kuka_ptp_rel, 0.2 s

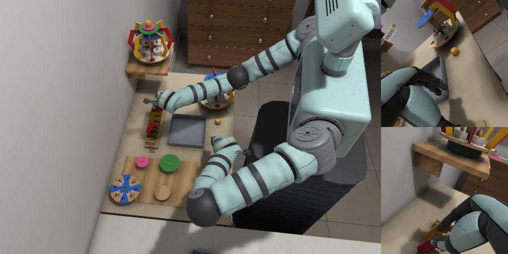R joints 54 -4 -30 55 20 -118 168, 599 -56 131, 46 7 -88, 15 -99 0, 3, tips 13 28 105, 13 50 106, 5 37 62. L joints 67 55 -103 132 29 -50 75, 290 78 90, 0 0 -100, -50 87 0, 65, tips 13 0 105, 18 -78 106, 4 -78 105. Torso joints 315. Base. Camera 243 674 1082, 15 -56 -81, -97 -25 0

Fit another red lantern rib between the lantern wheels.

R: PTP_REL {A1 0.40, A2 0.82, A3 -2.72, A4 -1.37, A5 1.94, A6 1.23, A7 1.51}
R: GRIP(0.0)
R: SET_thumb({thumb_x 0.1, thumb_y 1.9, thumb_z 0.1})
R: SET_index({index_x 0.4, index_y -2.5, index_z 0.2})
L: PTP_REL {A1 -0.05, A2 -0.02, A3 -0.01, A4 -0.05, A5 -0.05, A6 0.03, A7 -0.01}
L: GRIP(65.0)
